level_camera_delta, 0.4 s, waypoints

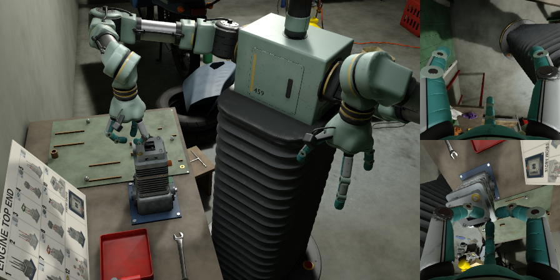R -196 717 866, 0 100 0, -80 0 60, 23, tips 0 -20 133, 17 9 133, -17 9 132. L 284 586 612, 0 100 0, -78 0 63, 142, tips 0 82 147, 71 -41 147, -71 -41 147. Base. Camera 971, 2 63 77, 100 -3 0

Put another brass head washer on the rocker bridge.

R419532632500533500502t500499500i501501500m499500500 L499499502 B500500500
